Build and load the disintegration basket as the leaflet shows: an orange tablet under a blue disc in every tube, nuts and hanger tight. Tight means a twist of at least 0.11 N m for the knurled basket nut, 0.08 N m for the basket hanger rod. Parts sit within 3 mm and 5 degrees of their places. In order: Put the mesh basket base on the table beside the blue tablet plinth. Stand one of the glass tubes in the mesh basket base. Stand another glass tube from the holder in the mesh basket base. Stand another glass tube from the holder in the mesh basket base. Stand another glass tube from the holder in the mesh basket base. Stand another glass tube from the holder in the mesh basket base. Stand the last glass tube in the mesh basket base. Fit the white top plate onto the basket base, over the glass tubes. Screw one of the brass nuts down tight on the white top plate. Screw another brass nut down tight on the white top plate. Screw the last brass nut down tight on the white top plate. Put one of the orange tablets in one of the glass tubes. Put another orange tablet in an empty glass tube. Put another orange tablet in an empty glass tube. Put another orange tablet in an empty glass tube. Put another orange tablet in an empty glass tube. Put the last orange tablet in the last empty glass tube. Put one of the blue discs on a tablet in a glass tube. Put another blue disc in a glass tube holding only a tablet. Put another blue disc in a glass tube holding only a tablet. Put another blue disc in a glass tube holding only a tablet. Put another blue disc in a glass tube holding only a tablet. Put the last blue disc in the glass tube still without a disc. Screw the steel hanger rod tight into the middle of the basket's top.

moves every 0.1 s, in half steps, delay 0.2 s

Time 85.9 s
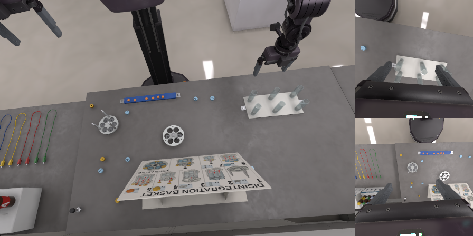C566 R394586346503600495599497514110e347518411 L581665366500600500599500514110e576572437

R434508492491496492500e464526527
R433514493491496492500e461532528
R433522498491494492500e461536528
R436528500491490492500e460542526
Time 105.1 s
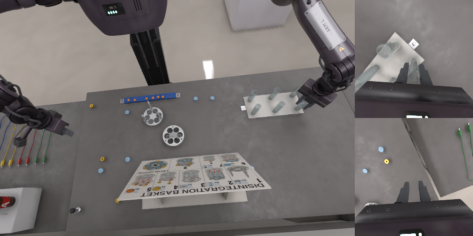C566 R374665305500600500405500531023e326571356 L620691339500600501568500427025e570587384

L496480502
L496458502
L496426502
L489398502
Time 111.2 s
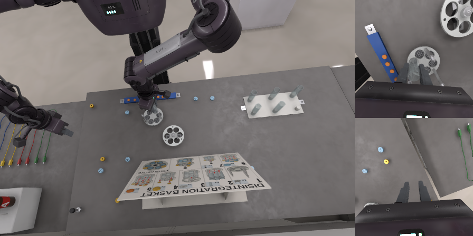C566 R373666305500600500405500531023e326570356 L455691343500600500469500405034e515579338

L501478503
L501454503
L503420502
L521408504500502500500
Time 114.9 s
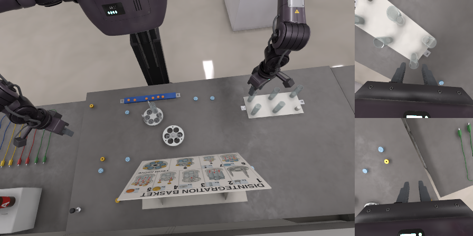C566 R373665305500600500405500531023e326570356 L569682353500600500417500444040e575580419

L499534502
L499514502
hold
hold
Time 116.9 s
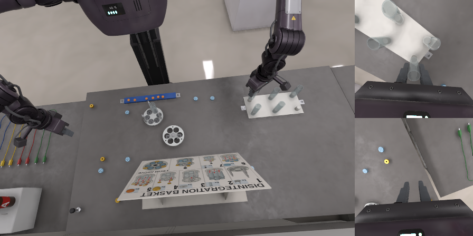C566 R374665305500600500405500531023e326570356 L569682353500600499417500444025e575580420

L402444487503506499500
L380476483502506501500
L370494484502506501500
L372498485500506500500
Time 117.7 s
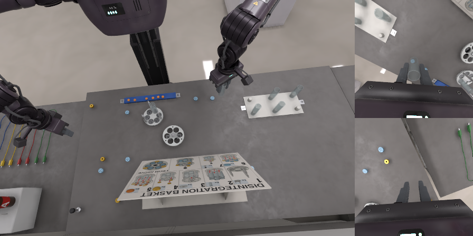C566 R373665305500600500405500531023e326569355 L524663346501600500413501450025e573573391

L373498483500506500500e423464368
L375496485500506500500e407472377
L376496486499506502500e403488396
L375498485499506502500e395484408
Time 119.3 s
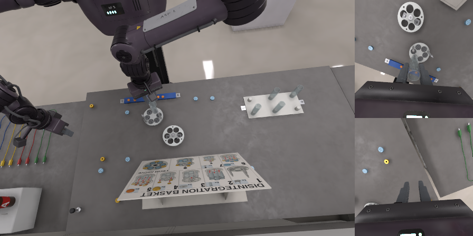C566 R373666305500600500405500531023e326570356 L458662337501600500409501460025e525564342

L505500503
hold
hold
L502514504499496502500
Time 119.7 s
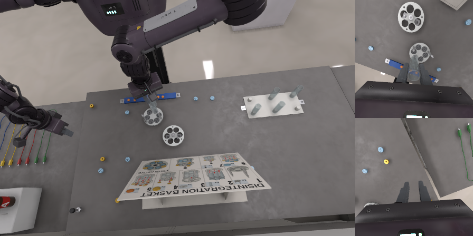C566 R373666305500600500405500531023e326570356 L459662337501600500409501460025e525564342

L502536504499490502500
L502568504
L502592504
L501592503
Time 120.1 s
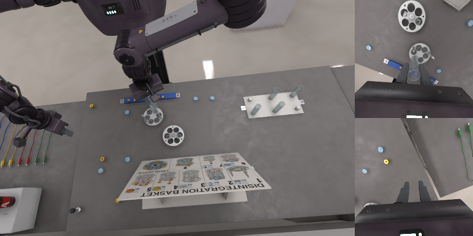C566 R373665305500600500405500531023e326570356 L459666338500600500410500456025e526566342

L502578501e484542492
L502552504
L502528504
L501516503
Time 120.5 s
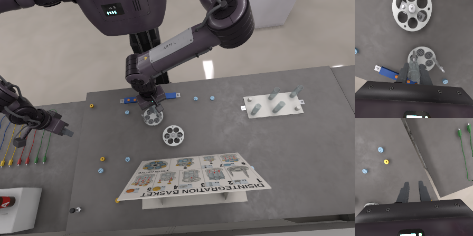C566 R373666305500600500405500531023e326570356 L459686337500600500410500456025e522578340

L501514503
L502508501
hold
hold
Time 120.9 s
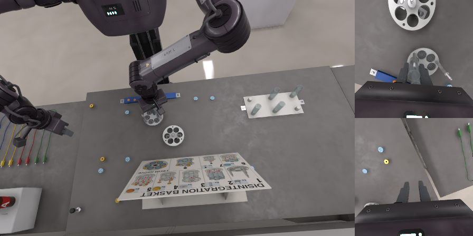C566 R373665305500600500405500531023e326570356 L459691338500600500410500456025e521581340

L501498503500500500510
L501498503500500500506
hold
hold
L503490502
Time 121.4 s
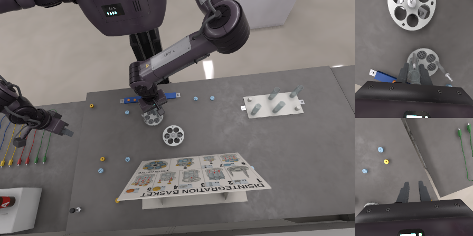C566 R373666305500600500405500531023e326570356 L459691338500600500410500456035e521581340

L503476502
L503450502
L505420503
L532422501500504500500
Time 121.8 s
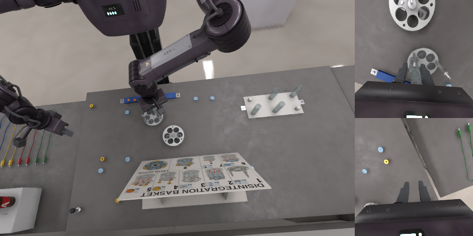C566 R373666305500600500405500531023e326570356 L459688338500600500410500456031e522578340

L580454501500512500500
L614484499500518500509e597468549
L624498498500520500500e597474559
L623500500500520500500e588482567
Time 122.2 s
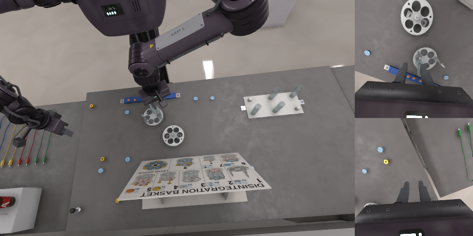C566 R373666305500600500405500531023e326570356 L470674337500600500408500461031e538569347

L620502501500520500500e590500578
L619500500500520500500e586520588
L622500502501520498500e578526594
L625502501501520498500e563528595
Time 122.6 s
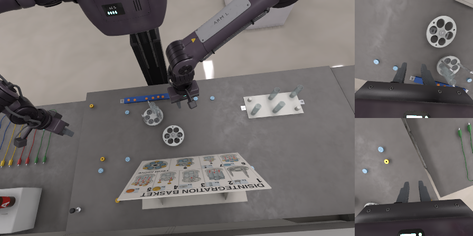C566 R373665305500600500405500531023e326570356 L495674337499600500403499474040e554567360

L624502498500520500500e552524594
L621502499500520500500
L621500499498520499500
L621500499499520497500
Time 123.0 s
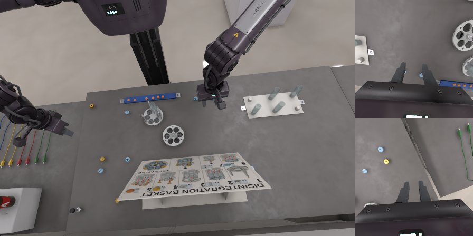C566 R373665305500600500405500531023e326570356 L525675336499600500400499491040e571573387

L620502501501520498500
L616502500500520500500
L610500499498520499500
L591498498498516499500
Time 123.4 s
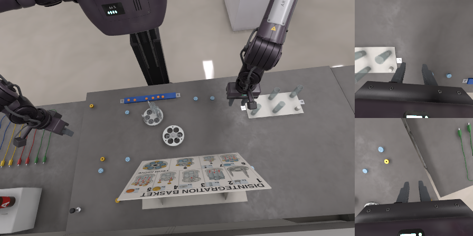C566 R373665305500600500405500531023e326570356 L549675336500600501400500504040e574575398

L559498500499510497500
L531498500501506498500
hold
L499498502
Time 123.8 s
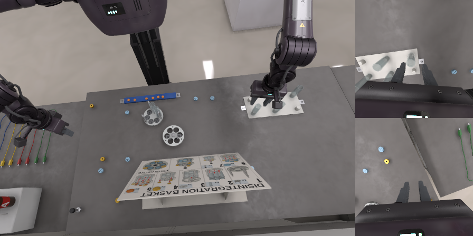C566 R374665305500600500405500531023e326570356 L569676335500600500401500516040e575576403

hold
hold
hold
hold
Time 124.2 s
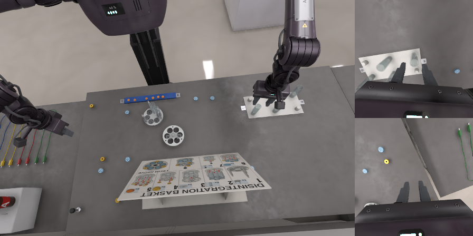C566 R373665305500600500405500531023e326570356 L571676335500600500402500517040e575576402

L496498502
hold
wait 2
L499512502
L499528502
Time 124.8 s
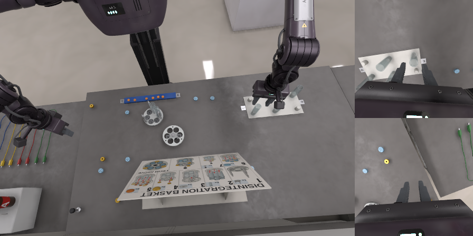C566 R373665305500600500405500531023e326570356 L570676335500600500402500517040e575576402

L499548502
L499560502
Re503498495 L499552502e496520481
L499534502
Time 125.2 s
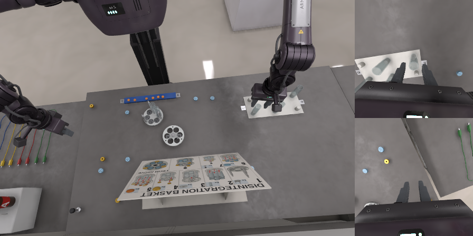C566 R373665305500600500405500531023e326570356 L570684335500600501402500517040e574578398

L499516502
L499502502497500501500
hold
L499498502500500500481
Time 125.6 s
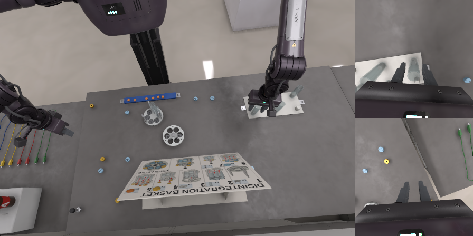C566 R374665305500600500405500531023e326570356 L570691335500600500402500517040e574580397

L499498502
hold
hold
hold
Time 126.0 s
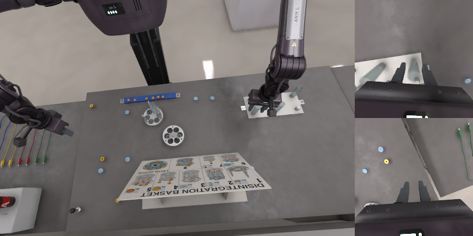C566 R373665305500600500405500531023e326570356 L570691335500600500401500517040e574580397

hold
hold
L499498502498500499495
hold
L499498502500500500500
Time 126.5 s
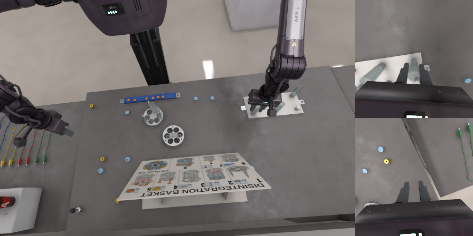C566 R373665305500600500405500531023e326570356 L570691335500600500401500517025e574580397

hold
L499496502
L499484502
L499464502
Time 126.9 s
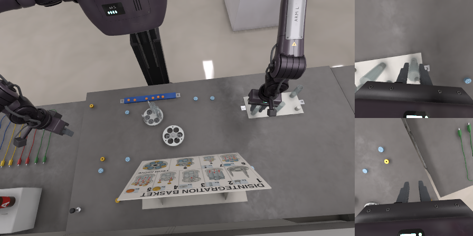C566 R373665305500600500405500531023e326570356 L570691335500600500401500517025e574580397

L496434502
L493410503
L475400503500502500500
L448406500502506501500
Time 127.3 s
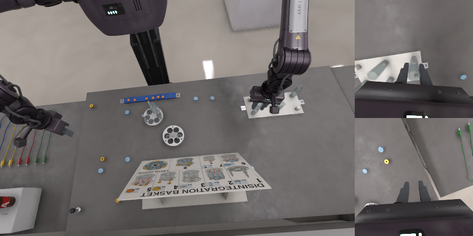C566 R374665305500600500405500531023e326570356 L570683335500600499402500517025e575578401

L417436497503510499500
L393468496503512499500
L382488496500514500500e492484452
L379496497500514500500
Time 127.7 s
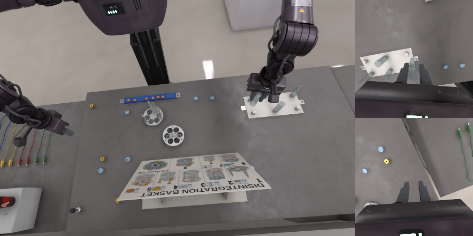C566 R373665306500600500405500531023e326570356 L556663335500600500403500523025e575575402

L381498498500514500500
L381498498501514503500
L382496496501514503500e468482416
L381498498499514502500e456470408
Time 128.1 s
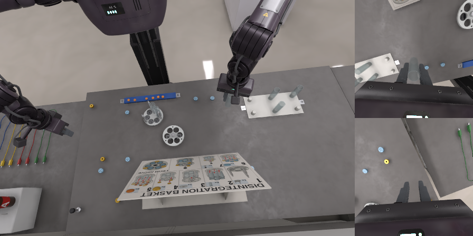C566 R373665305500600500405500531023e326570356 L530663333501600500406501533025e571573387

L383498497500514500500e445476404
L382498496500514500500e433484403
L382498496499514502500e423476409
L383496497499514502500e414478415
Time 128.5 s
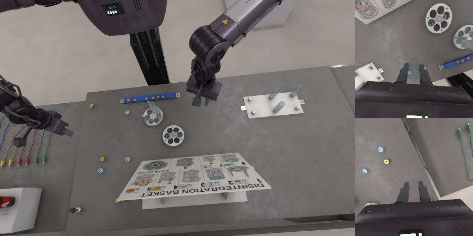C566 R373665305500600500405500531023e326570356 L507662332501600500409500542025e563568372

L383496497500514500500e408492421
L385498498500514500500e405504430
L392498498499512502500e409502445
L404496498499512502500e411490458
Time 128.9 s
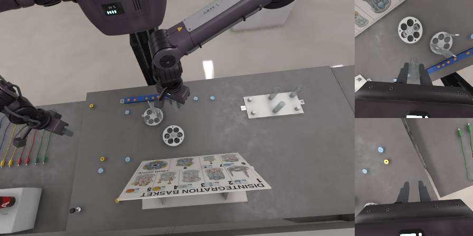C566 R373666305500600500405500531023e326570356 L477662331501600500415501553025e538565348

L429496500499510502500e429480474
L458498502e456488487
L485498502e480498494
L499498502
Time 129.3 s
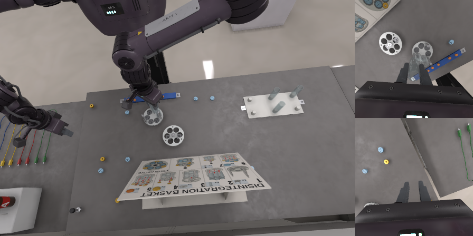C566 R373666305500600500405500531023e326570356 L457662330500600500420501559025e523562342

hold
hold
L501500503500502500500
hold
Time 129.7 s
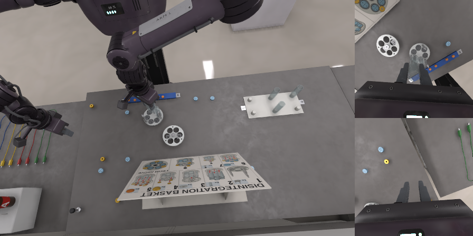C566 R373665305500600500405500531023e326570356 L456662330500600499419500559025e523562342

L501508503
L502522504
L502550504
L503582502500500500500
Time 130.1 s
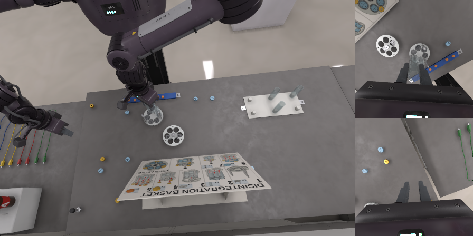C566 R373666305500600500405500531023e326570356 L456663330500600500420500560025e522563341

L503596502
L502590501
L501568503
L502540504
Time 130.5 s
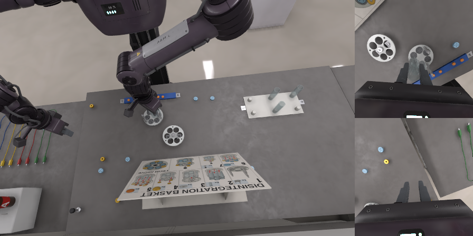C566 R373666305500600500405500531023e326570356 L456682330500600500420500560025e518575339

L502520504
L503514502
L501510503
L501504503
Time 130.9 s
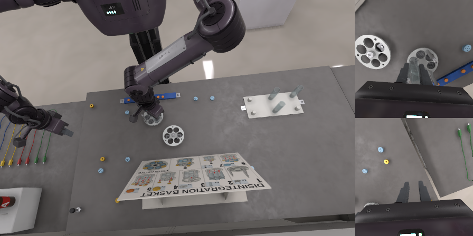C566 R373665305500600500405500531023e326570356 L456690331500600500420500560025e517580339

hold
hold
L502500501500500500510
L502500501500500500506
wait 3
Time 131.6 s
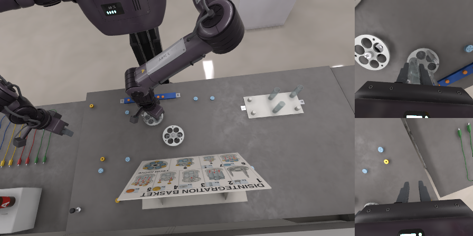C566 R373666305500600500405500531023e326570356 L456691331500600500420500560025e517580339

hold
L501490503
L501474503
Re503502495 L503446502e508462503
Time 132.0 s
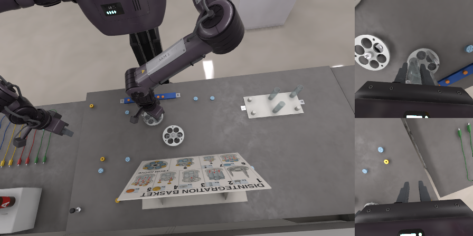C566 R373666305500600500405500531023e326570356 L456691330500600500420500560031e517580339

L507416504e517446506
L531416508500494500500e543446515
L576442515500484500500
L609470522500478500509
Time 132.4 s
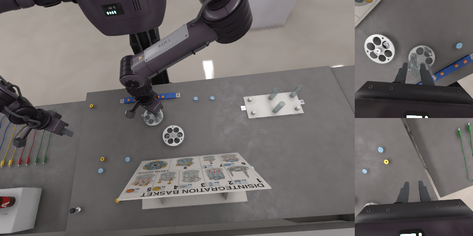C566 R373665305500600500405500531023e326570356 L459676331500600500419500559031e523570341

L623492523502478501500
L623502523502478501500
L623504523501476498500e594494576
L620502524501476498500e587502586
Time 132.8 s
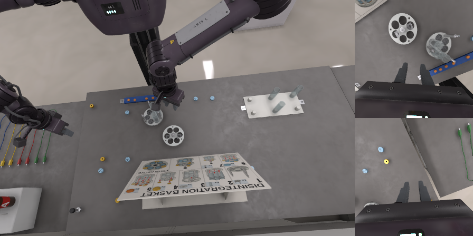C566 R374665305500600500405500531023e326570356 L485672335499600500410499544032e547567354

L618502523500476500500e588522603
L623504523500476500500
L624504524501476498500e563532613
L623504523499476497500
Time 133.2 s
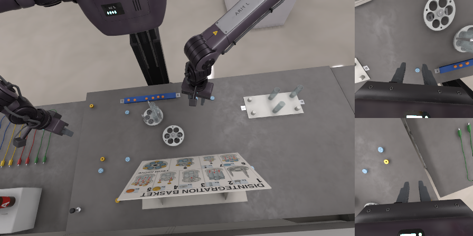C566 R373666305500600500405500531023e326570356 L511673340499600500403499526040e566570377

L623504523499476497500
L621502522500478500500
L620504524500478500500
L619504521501476498500
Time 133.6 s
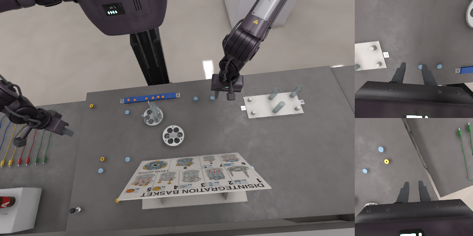C566 R373665305500600500405500531023e326570356 L539674345499600500400499508040e575576402

L619502521501476498500
L621502522498476499500
L620504524498476499500
L615502523501478498500
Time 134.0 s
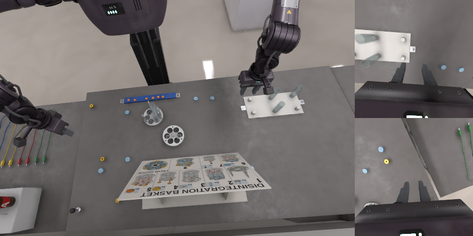C566 R373665305500600500405500531023e326570356 L566675349499600500401499490040e575579418

L610502520501478498500
L587502515499482497500
L557500510498488499500
L531498508500494500500
